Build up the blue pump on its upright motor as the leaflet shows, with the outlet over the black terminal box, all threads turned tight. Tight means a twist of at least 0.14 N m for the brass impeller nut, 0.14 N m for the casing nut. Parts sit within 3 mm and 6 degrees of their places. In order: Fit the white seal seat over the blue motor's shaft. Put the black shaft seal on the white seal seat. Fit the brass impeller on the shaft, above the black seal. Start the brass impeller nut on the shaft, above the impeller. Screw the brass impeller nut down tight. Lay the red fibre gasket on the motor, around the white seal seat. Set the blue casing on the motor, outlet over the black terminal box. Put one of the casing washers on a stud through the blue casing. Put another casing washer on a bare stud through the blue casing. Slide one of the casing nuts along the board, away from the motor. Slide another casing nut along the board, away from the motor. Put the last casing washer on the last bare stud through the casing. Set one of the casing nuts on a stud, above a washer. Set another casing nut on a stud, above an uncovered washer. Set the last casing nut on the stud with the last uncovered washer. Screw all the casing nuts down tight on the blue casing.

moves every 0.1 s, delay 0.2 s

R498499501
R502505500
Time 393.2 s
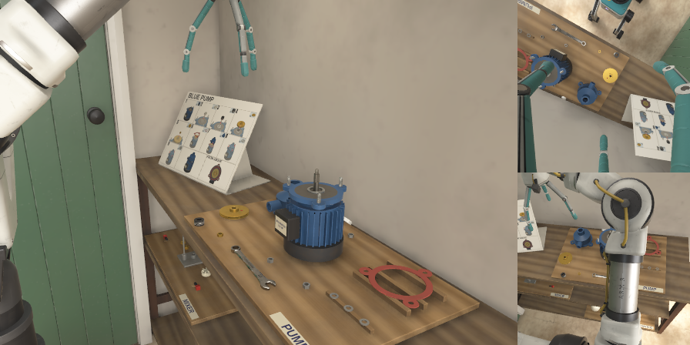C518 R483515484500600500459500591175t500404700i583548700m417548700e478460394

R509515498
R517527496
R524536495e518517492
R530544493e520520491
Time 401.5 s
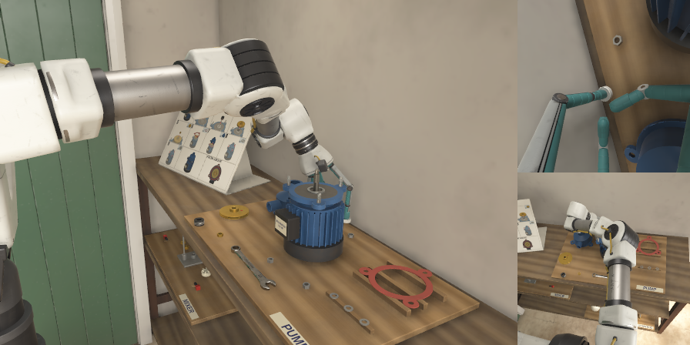C518 R556608489550586493421549536008t500500700i514508646m486507646e493514411

R490498496
R489499495
R489499495
R491499496
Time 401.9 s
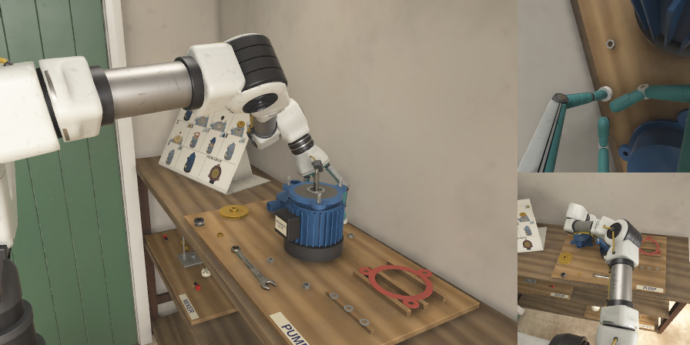C518 R553608487550586493421549536009t500500700i514508646m486507646e494512409

R492499497
R494499498
R496498499
R498496500
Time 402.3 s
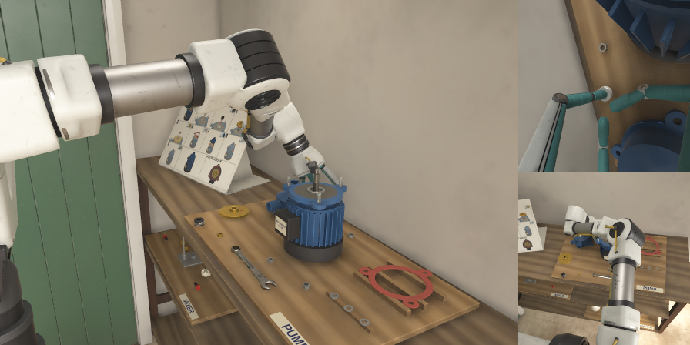C518 R550608486550586493421549536009t500500700i514508646m486507646e495511407

R499494501
R499490501
R499487500
R499485500e499493501
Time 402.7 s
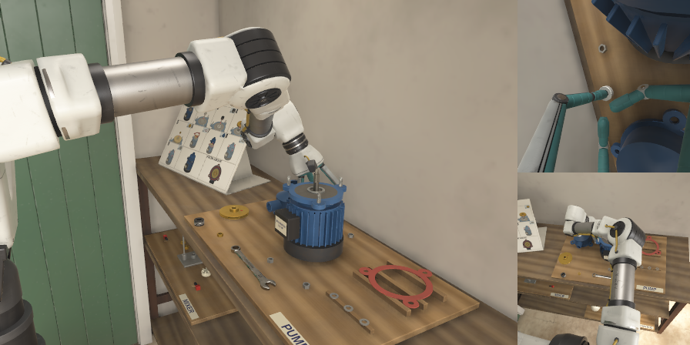C518 R550607486550586493421549536009t500500700i514508646m486507646e496510406

R499489500e498493502
Re499498501
hold
hold
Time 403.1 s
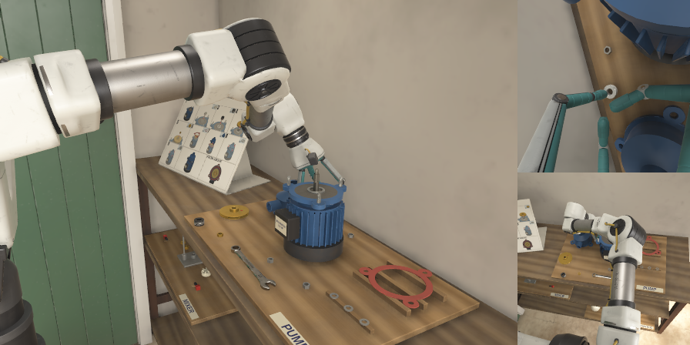C518 R550603486550586493421549537009t500500700i514508646m486507646e495507406

hold
R498495501502502506500
R497492501504504512500
R498491500506506516500
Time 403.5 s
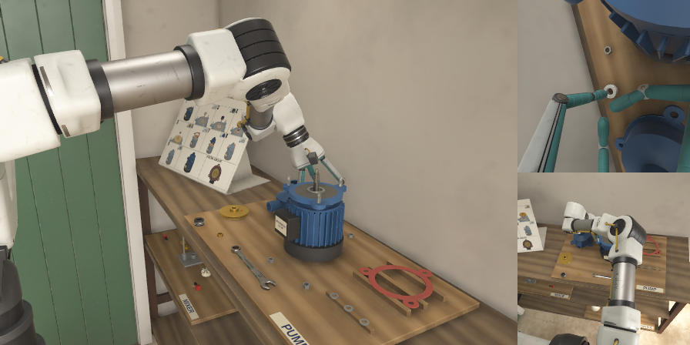C518 R550603486549587493420548537009t500500700i514508646m486507646e495507406

R498492500506506517500
R498492500506506517500
R498492500506505518500
R498492500506505518500
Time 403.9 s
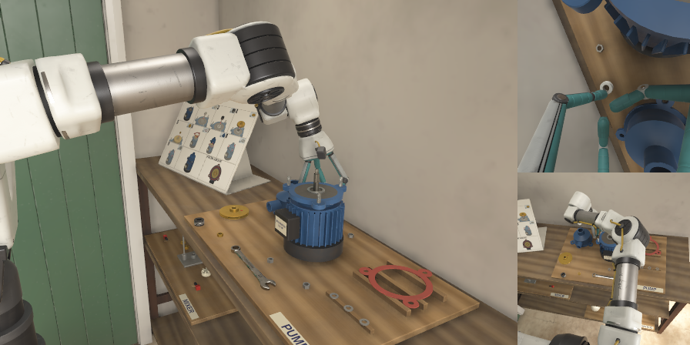C518 R549600486531595497416529545009t500500700i514508646m486507646e497508404

R498492500505505516500
R498494501503504511500
hold
hold
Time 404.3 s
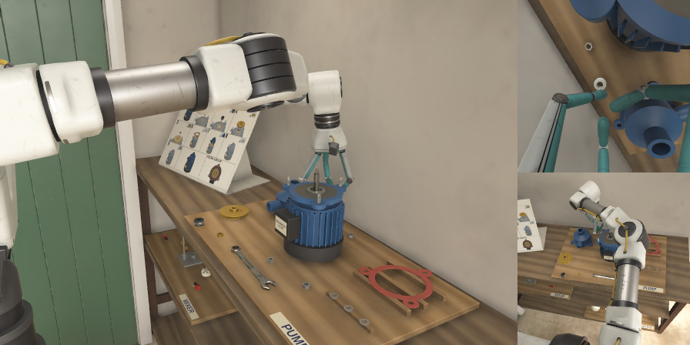C518 R547598486510599502415508552009t500500700i514508646m486507646e498511403

hold
hold
Rt500495502i502501506m498501506
Rt500472507i513508528m487508528
Rt500438507i538522548m462523548
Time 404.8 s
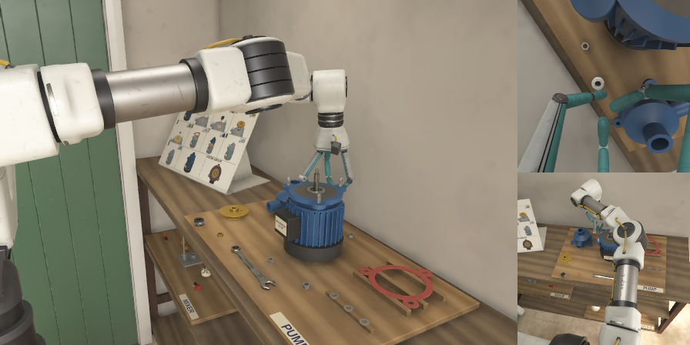C518 R547598487508600503415505553009t500500700i514508646m486507646e497512404

Rt500424499i554531542m446532542
Rt500439492i545526521m455526521
Ri527516504m473515504
Ri512507499m488507499
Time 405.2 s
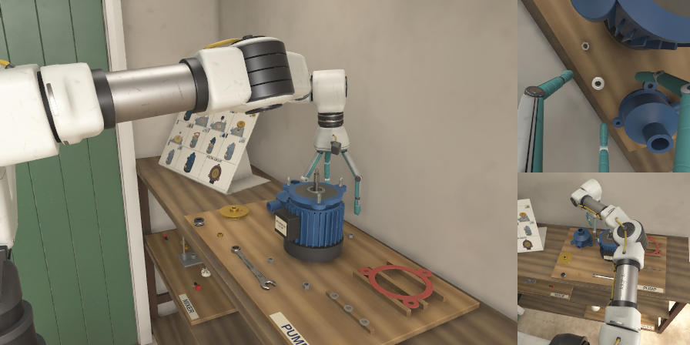C518 R547598487508600503415505553139t500423705i565537699m435538699e497512404

hold
hold
Rt500505500i496497500m505497500
Rt500511500i490494500m510494500
R499499500t500511500i490494500m510494500
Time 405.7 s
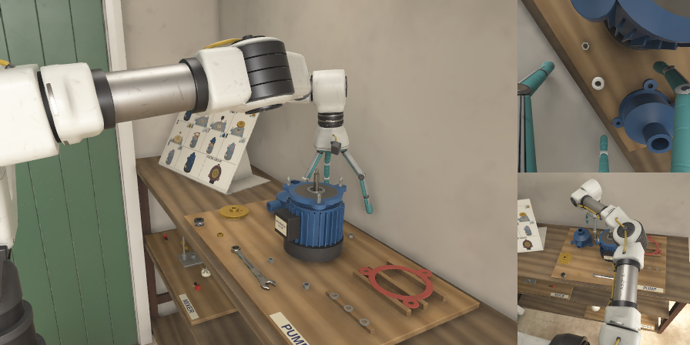C518 R547598487508600503415505553175t500404700i583548700m417548699e497512404

R499499500500499499500t500511500i491495500m510494500
R500499499t500511500i490495500m510494500
Rt500510500i490495500m510494500
R500499500500499500500t500510500i491495500m510494500
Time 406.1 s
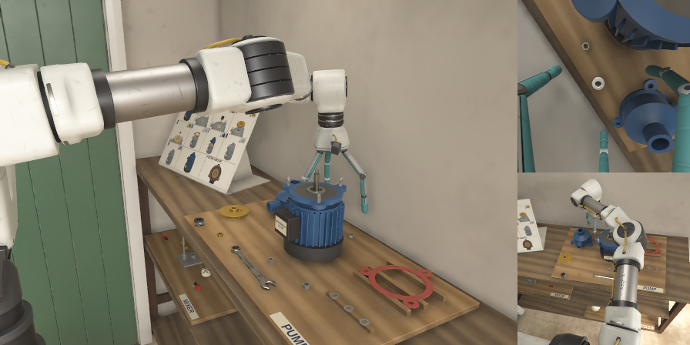C518 R547598487508600503415505553150t500418700i571541700m430541700e497512404

R500499500t500510500i491494500m510494500
R500500500500498500500t500510500i490494500m510494500
R500500500499498500500t500510500i490494500m510494500
R500500500499497500500t500511500i490494500m510494500
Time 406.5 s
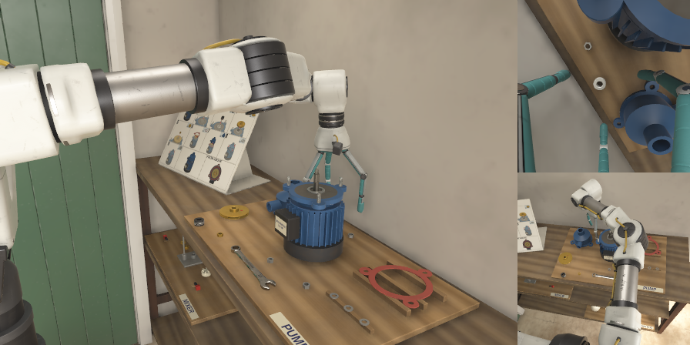C518 R548598486508600503414506551120t500433700i558534700m444533700e498512404

R500500500499497500500t500511500i490494500m510494500
R501500499500497500500t500511500i490494500m510494500
R501500499500497501500t500511500i490494500m510494500
R501501499499497501500t500512500i489494500m510494500
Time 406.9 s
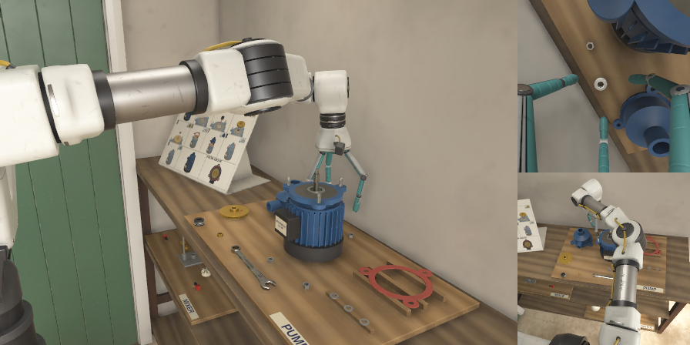C518 R548599486508600502413506549090t500447700i545526700m457525699e497513405

R501501500499496500500t500512500i489494500m511494500
R500501500499496500500t500513500i489494500m511494500
R501500500t500505499i494497499m505497499
R500500500500497500500t500518495i478487493m521488493
